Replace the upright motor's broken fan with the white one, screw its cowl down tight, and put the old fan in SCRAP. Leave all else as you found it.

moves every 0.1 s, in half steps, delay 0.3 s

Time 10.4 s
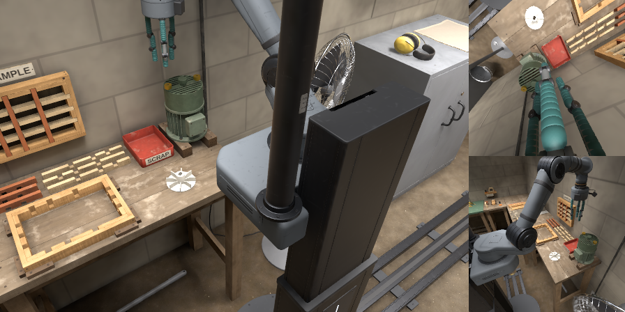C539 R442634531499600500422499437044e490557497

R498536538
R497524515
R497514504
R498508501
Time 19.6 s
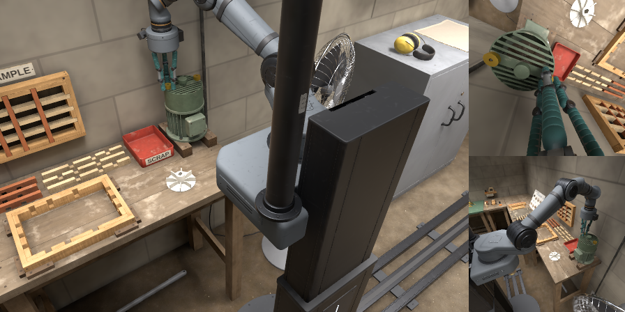C539 R439665545500600500542500409024e482575508

R499500498499380498500
R499500498499382498500e501508502
R499500498500382500500
R499500498500382500500
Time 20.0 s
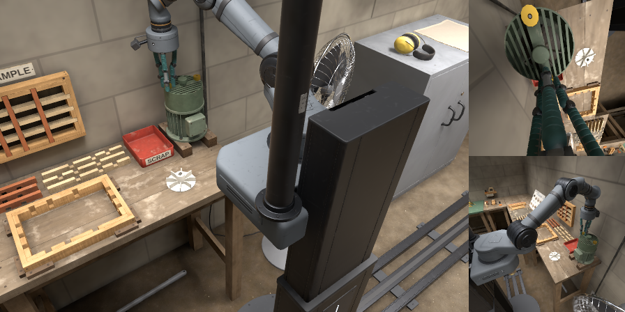C539 R439665545500600500597500477024e482575508

R499500498502382499500
R499500498502382499500
R499500498501382497500
R499500498499382498500
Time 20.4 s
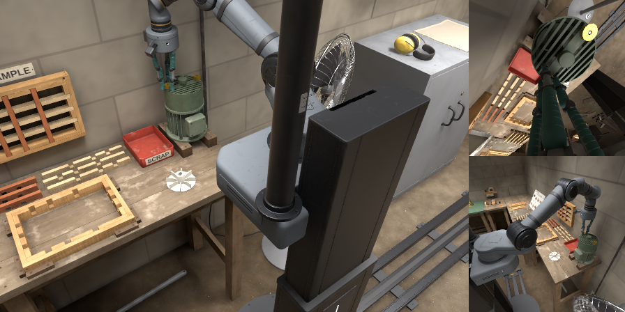C539 R439665545500600500579500561024e482575508

R499500498499382498500
R499500498501382497500
R499500498502382499500e500504500
R499500498502384499500
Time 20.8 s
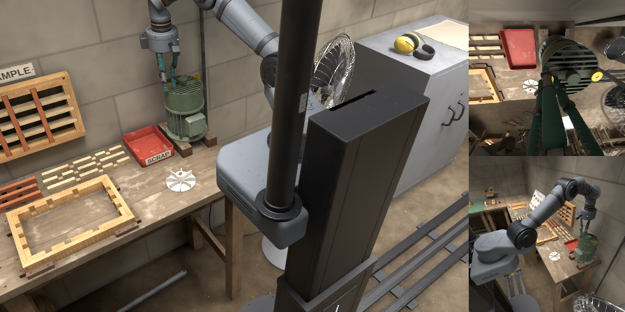C539 R439665545500600500501500600024e482574508

R497500499501382497500
R497500499501382497500
R497500499502382499509
R499500498500382500500
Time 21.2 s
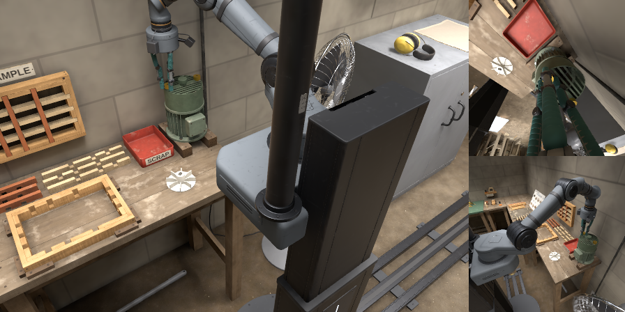C539 R439665545500600500423500564024e482575508

R499500498500390500500
R497500499500432500500
R497500499500476500500
hold
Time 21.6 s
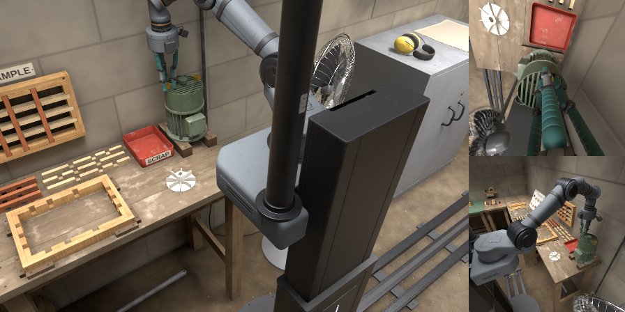C539 R439665545500600500402500482025e482574508

hold
R497500499500550500510e503508501
R497500499500600500508
R500500500500618500500
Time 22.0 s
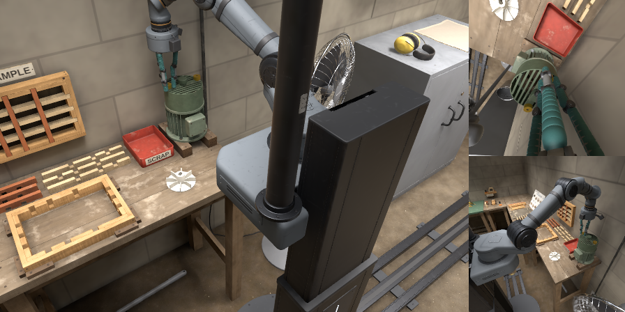C539 R439665545500600500404500471025e482575508

R501500502501620502500
R501500502501618502500
R503500501498616501500
R500500500498616501500
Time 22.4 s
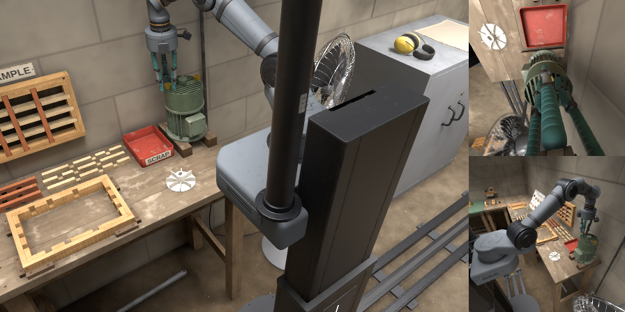C539 R438665545500600500414500551033e482575508

R500500500500618500500e502502499
R500500500500618500500
R503500501501618502500
R500500500501618502500
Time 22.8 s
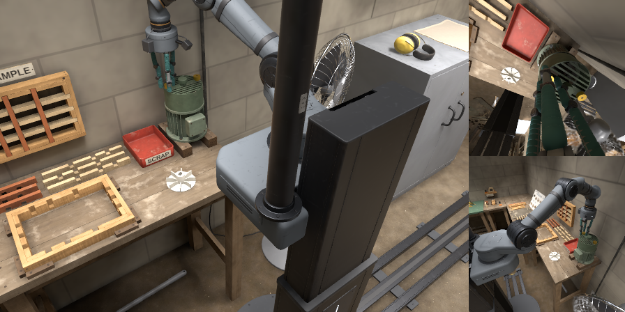C539 R438665545500600500485500599033e482575508

R500500500500618500500
R498500501498618501500e503504501
R500500500501616502500
R502500499501616502500
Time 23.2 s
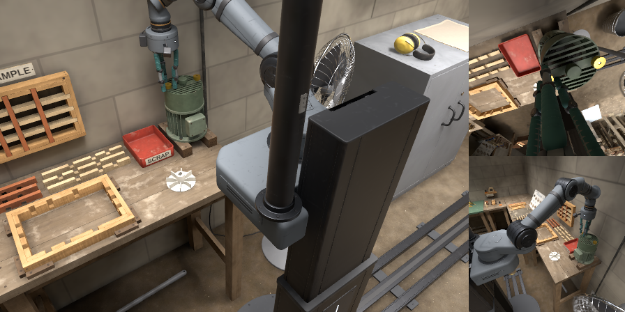C539 R439665545500600500569500573033e481575508

R500500500501618502500
R498500501500618500500e503508501
R498500501498616501500
R503500501499618503500
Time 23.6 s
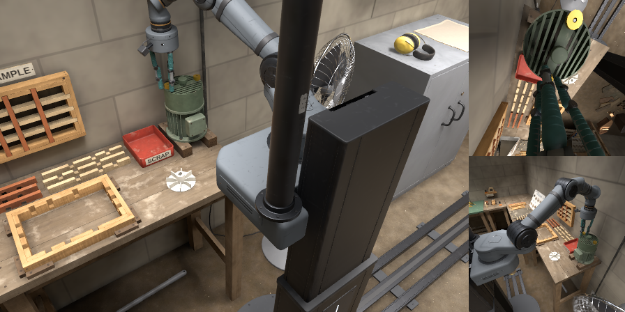C539 R439665545500600500600500492033e482575508

R503500501501618502500
R499500498500618500500
R499500498500616500496
R498500501500618500500
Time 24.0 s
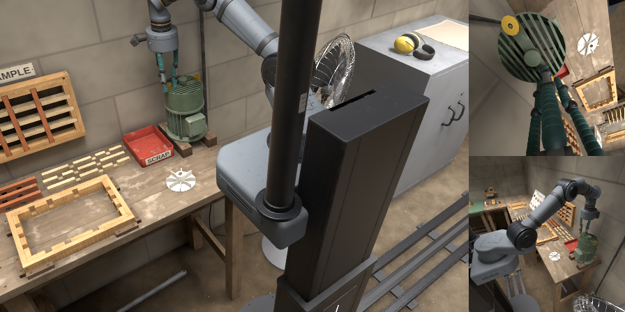C539 R439665545500600500556500417033e482575508

R500500500500602500487
R500500500500518500500
R500500500500428500500e504504500
R499500498500388500500
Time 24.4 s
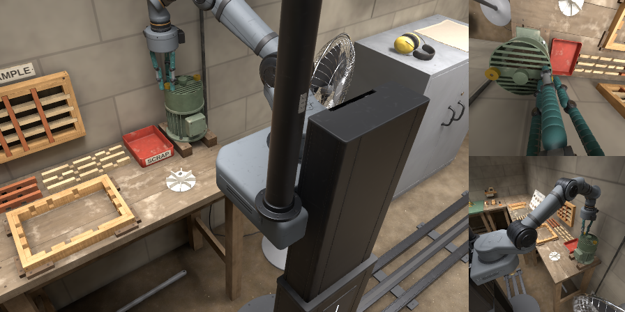C539 R439665545500600500474500403026e481575508

R499500498500382500494
R499500498500382500500
R499500498502384499500
R499500498502382499500
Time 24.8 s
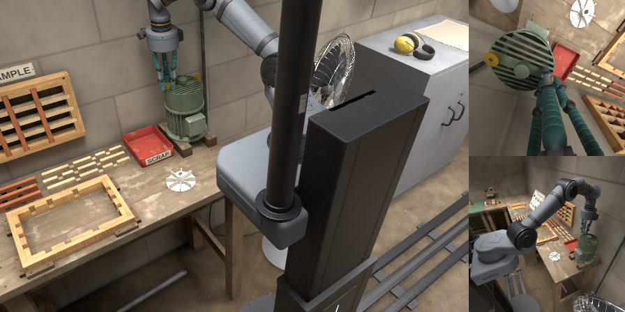C539 R439665545500600500542500409024e482575508

R499500498499380498500
R500500500499382498500
R500500500500382500500e504504503
R499500498502384499500
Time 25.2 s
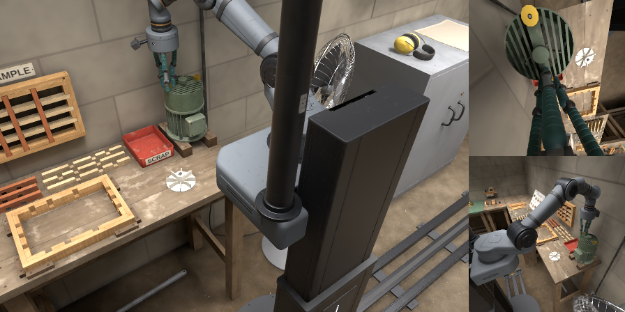C539 R439665545500600500597500477024e482575508

R499500498502384499500
R497500499499382498500
R497500499501382497500
R497500499502382499500
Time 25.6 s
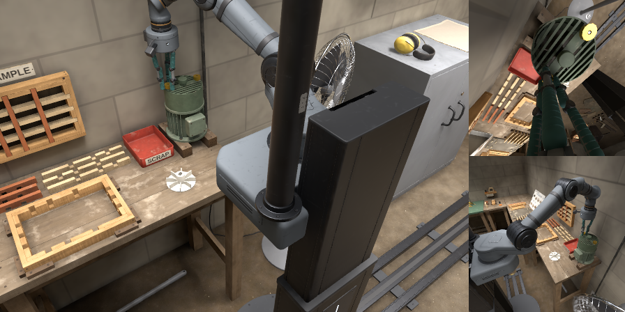C539 R439665545500600500579500561024e482575508

R499500498500382500500
R499500498499382498500e501508502
R497500499501382497500
R499500498502384499500
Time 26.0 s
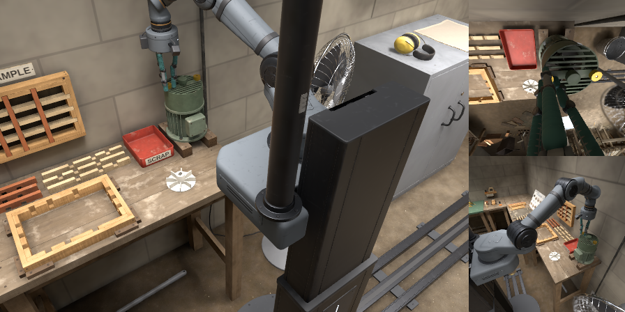C539 R439665545500600500502500600024e482574508

R499500498500382500500
R499500498501382497500
R499500498502382499508
R499500498500382500500
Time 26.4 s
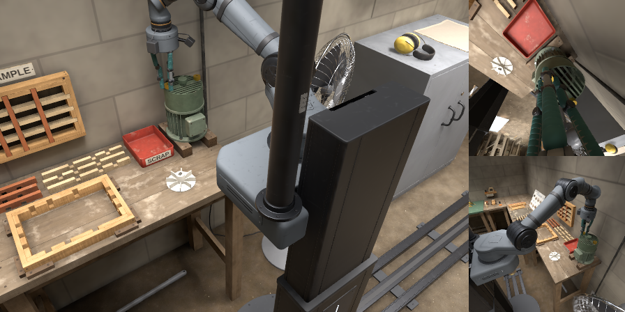C539 R439665545500600500423500564024e482575508

R499500498500390500500
R499500498502430499500
hold
hold
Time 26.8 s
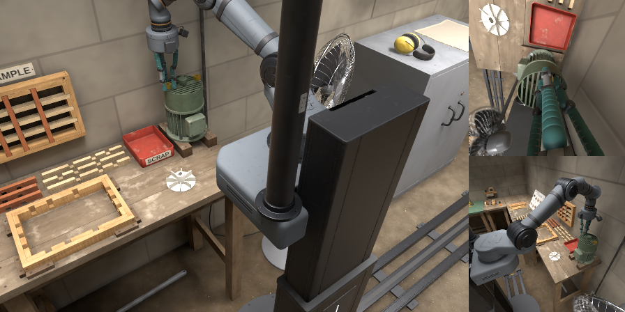C539 R439665545500600500402500482024e482574508

hold
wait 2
R499500498498550501510e502508504
R499500498498600501508
R499500498500618500500
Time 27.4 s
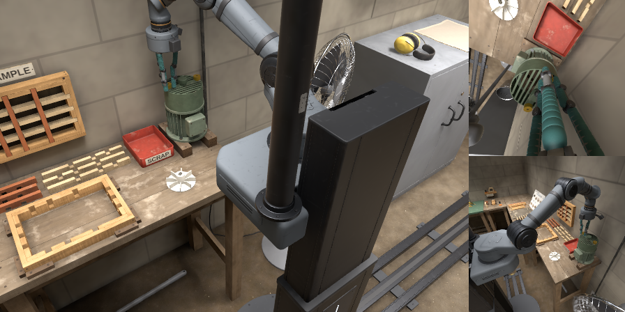C539 R439665545500600501404500471024e482574508

R501500502500618500500
R501500502500618500500
R501500502500618500500
R500500500501618502500e504504500
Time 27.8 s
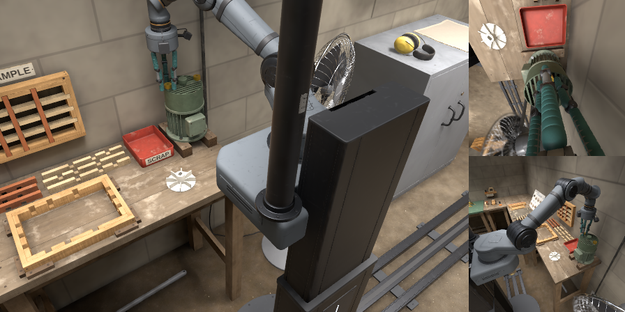C539 R438665544500600500414500550033e482575508

R500500500501616502500
R503500501499618503500
R501500502499620503500
R500500500498618501500
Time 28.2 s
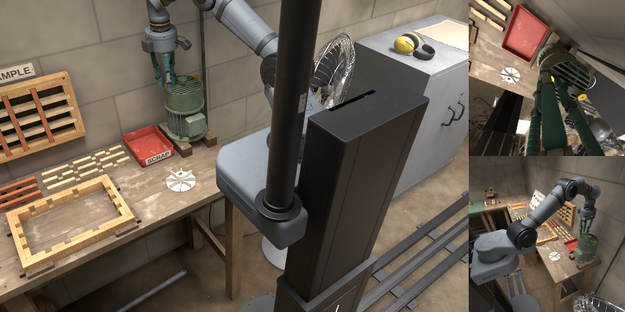C539 R439665544500600500485500599033e482575508

R499500498500616500500
R500500500500618500500
R500500500501616502500e503504501
R500500500501618502500
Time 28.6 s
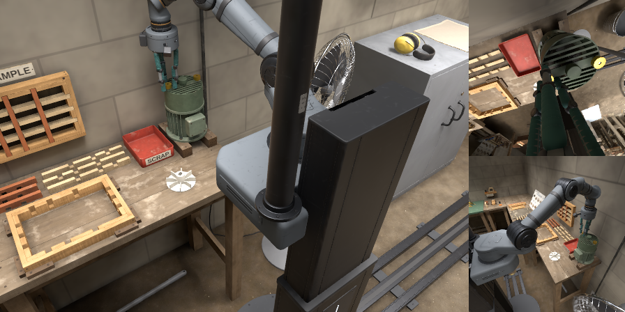C539 R439665545500600500569500573033e482575508

R500500500501618502500
R500500500498618501500
R500500500498616501500
R500500500501618502500
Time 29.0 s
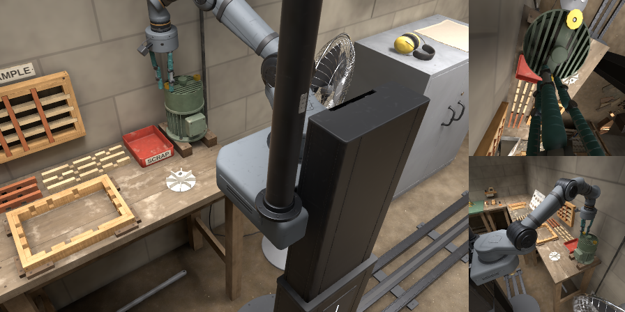C539 R439665545500600501600500492033e482575508

R500500500501618502500e504504500
R500498500500618500500
R500500500500618500496
R498500501501616502500
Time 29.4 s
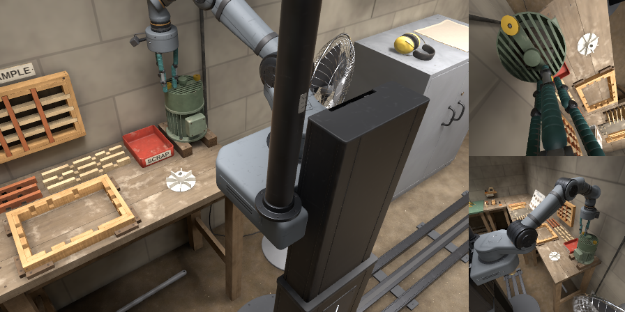C539 R439665545500600500556500417033e482575508

R500500500501602502487
R502500499500518500500
R499500498499430498500
R499500498499390498500
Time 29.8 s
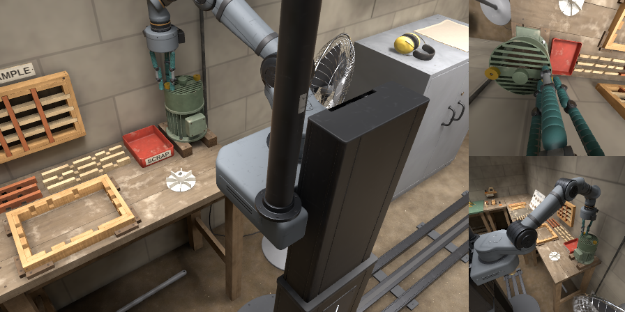C539 R439665545500600500475500403026e482575508

R499500498500380500494
R499500498500382500500
R499500498500382500500
R499500498500382500500e505506502
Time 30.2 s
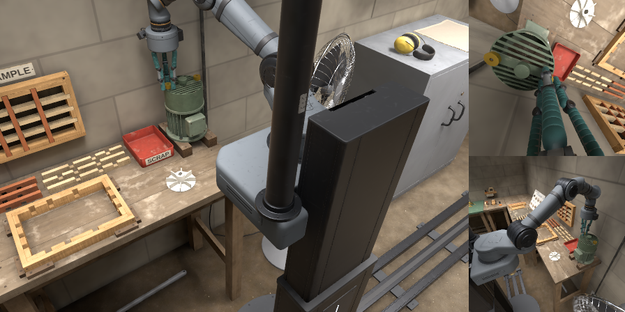C539 R439665545500600500542500409024e482574508

R499500498501382497500
R499500498502384499500
R499500498500384500500
R499500498499380498500
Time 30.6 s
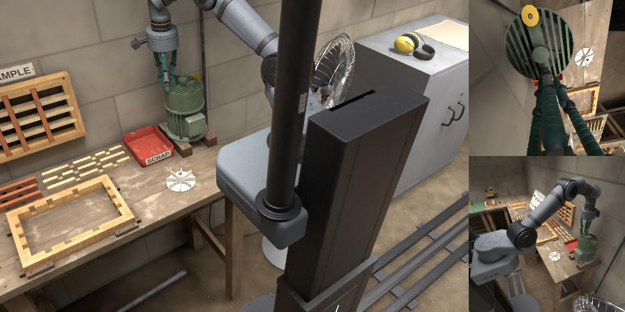C539 R439665545500600500597500477024e482575508

R499500498501382497500
R499500498502382499500
R499500498500382500500
R499500498499382498500
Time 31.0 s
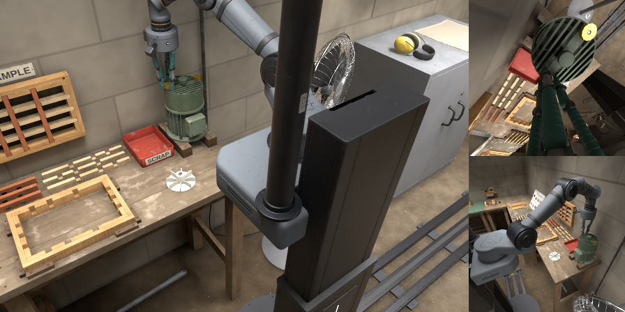C539 R439665545500600500579500561024e482575508

R499500498501382497500e500508500
R499500498501382497500
R499500498500382500500
R499500498500382500500
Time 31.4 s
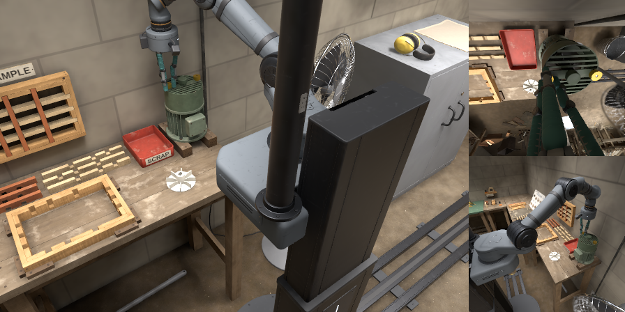C539 R439664545500600500502500600024e482575508

R499500498501382497500
R499500498501382497500
R499500498502384499508
R499500498500382500500
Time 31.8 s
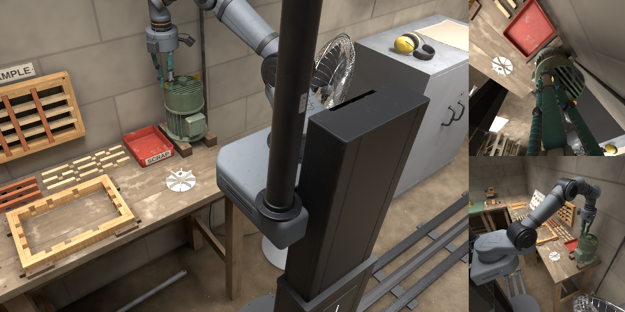C539 R439664545500600500422500563024e482575508

R499500498499390498500
R499500498500432500500
R499500498500476500500
hold
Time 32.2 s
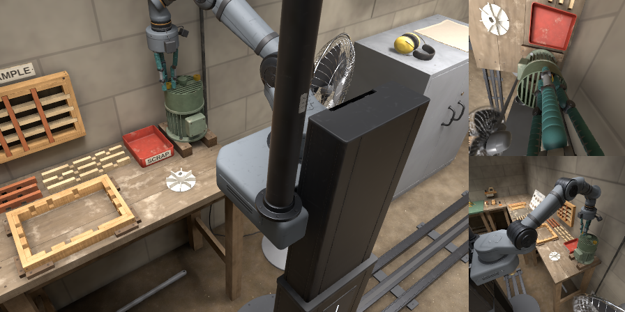C539 R439664545500600500402500481024e482574508

hold
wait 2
R499500498500550500510e503506501
R497500499500598500508
R497500499501616502500
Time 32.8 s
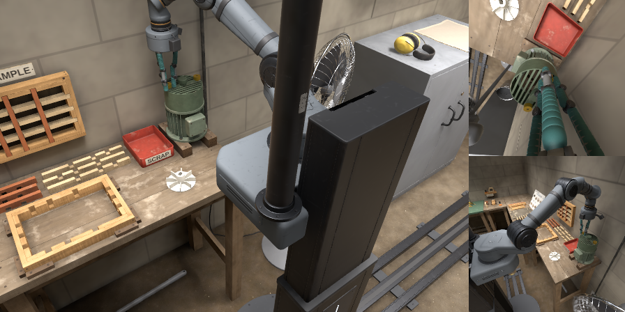C539 R439664545500600500404500471024e482574508

R501500502501616502500
R503500501498616501500
R501500502498616501500
R498500501500616500500e502506499
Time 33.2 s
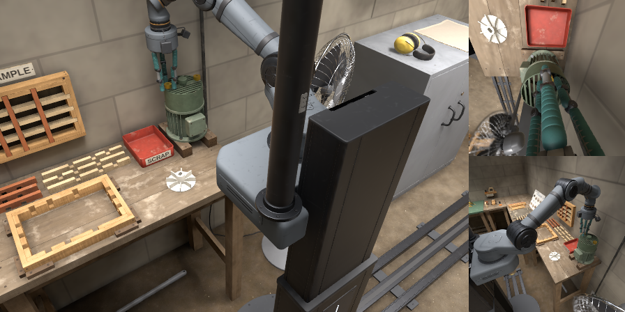C539 R438664544500600500408500538033e482575508

R500500500500614500500
R503500501501614502500
R501500502501614502500
R500500500498614501500
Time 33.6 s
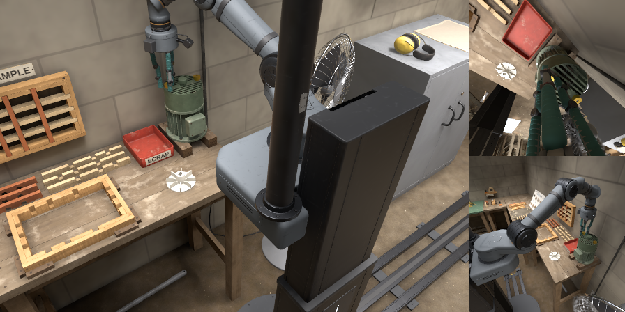C539 R438664545500600500471500596033e482575508

R499500498498614501500
R499500498500614500500
R500500500500616500500e502504499
R501500502501614502500
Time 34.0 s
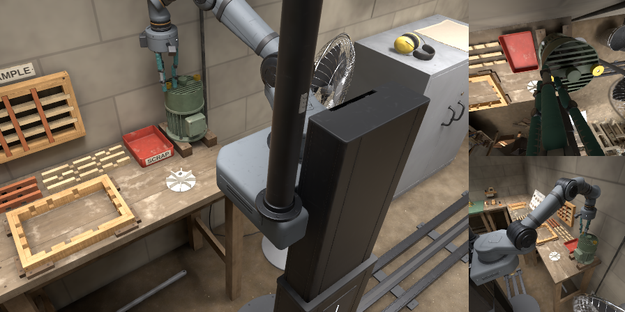C539 R438664545500600500563500578033e482575508

R501500502501614502500
R500500500501614502500
R499500498500614500500
R500498500500616500500
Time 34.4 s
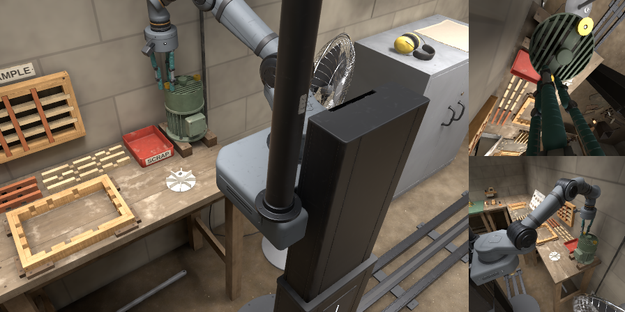C539 R439664545500600500599500512033e482575508

R501500502501616502500e504504503
R500500500501614502500
R500500500499614503496
R500500500498614501500
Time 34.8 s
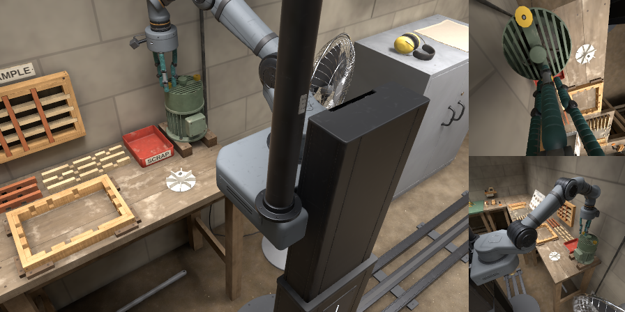C539 R439664545500600500572500431033e482575508

R500500500500598500487
R499500498500518500500
R497500499500430500500
R497500499500392500500
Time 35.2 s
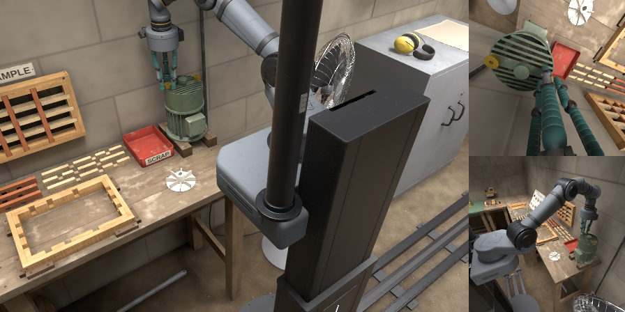C539 R439664545500600500495500400027e482575508

R499500498502386499493e502504499
R499500498502386499500
R499500498500384500500
R497500499499384498500
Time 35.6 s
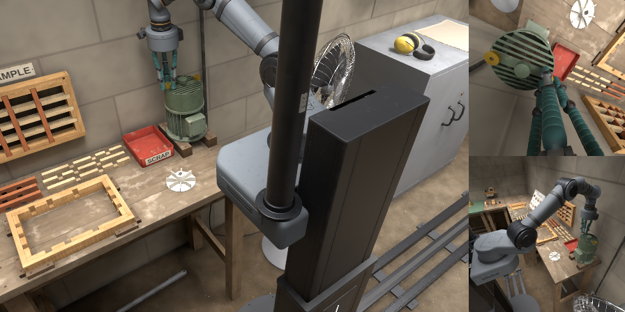C539 R439664545500600500542500409025e482575508

R497500499499384498500
R497500499500386500500
R499500498500386500500
R499500498502384499500
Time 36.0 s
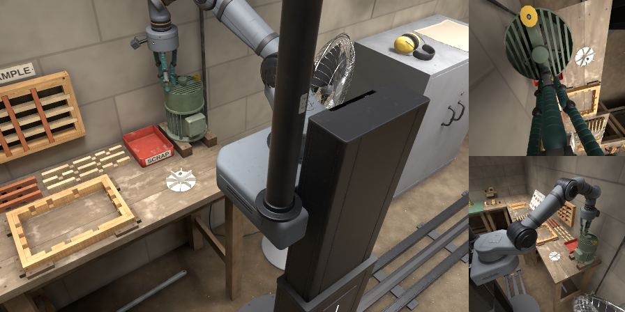C539 R439664545500600500597500475025e482575508

R497500499502384499500
R497500499499386498500e500506500
R497500499499386498500
R499500498502384499500
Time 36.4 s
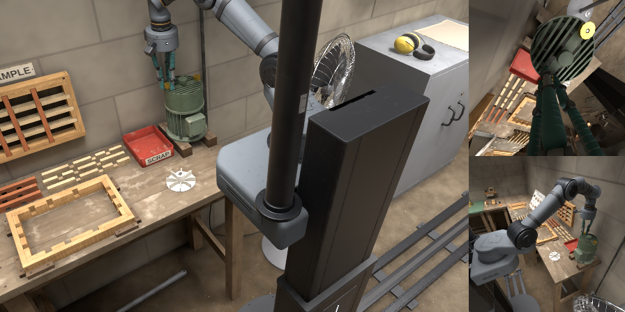C539 R439664545500600500581500558025e482574508

R499500498502386499500
R497498499501386497500
R497498499501384497500
R497496499502384499500
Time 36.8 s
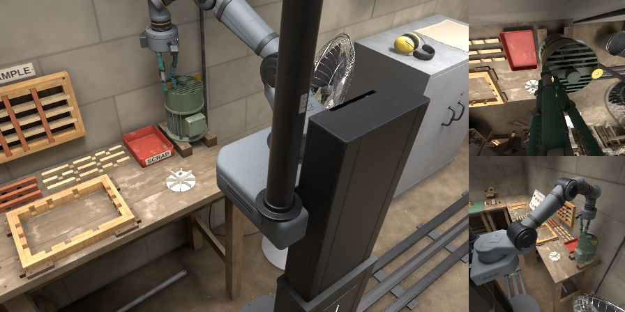C539 R439664545500600500508500600025e482574508

R499496498500384500500e504506503
R499494498502386499500
R499494498502386499500
R497494499502386499500
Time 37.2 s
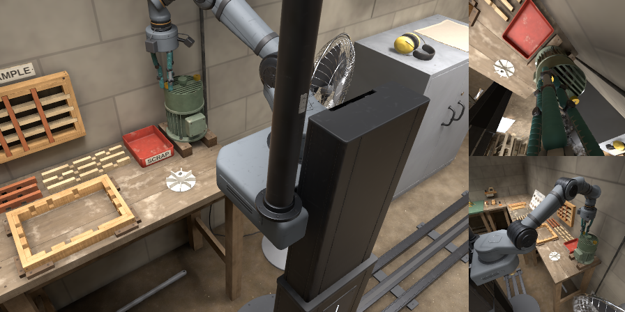C539 R439664545500600500428500570025e482575508

R498498501499394498500
R498500501499432498500
hold
hold
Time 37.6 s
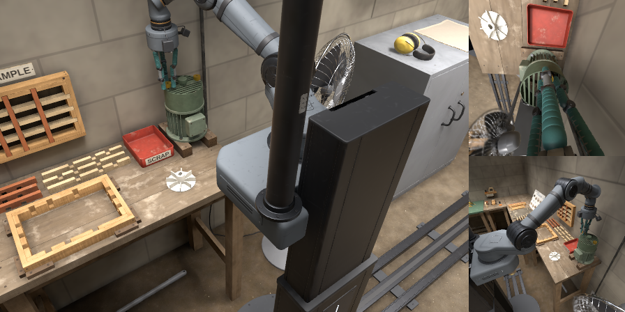C539 R439663545500600500400500491025e482575508

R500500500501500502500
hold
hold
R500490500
